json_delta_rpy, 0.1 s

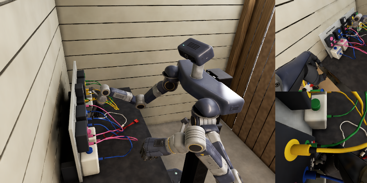R 636 -289 134, 62 50 -61, -20 -65 -73, 2, tips 10 35 124, 16 59 126, 7 45 62, -10 43 56, -22 41 51. L 405 342 387, 12 -25 -96, -88 43 -22, 12, tips 15 -28 124, 16 -66 125, 6 -44 75, -10 -40 66, -21 -39 59. Base. Camera 598 865 1014, -22 -83 -51, -97 24 2

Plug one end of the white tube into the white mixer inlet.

{"right": {"grip": 0.00, "thumb": {"thumb_x": 0.4, "thumb_y": 3.0, "thumb_z": -1.3}, "index": {"index_x": 0.9, "index_y": -2.4, "index_z": -1.5}}}
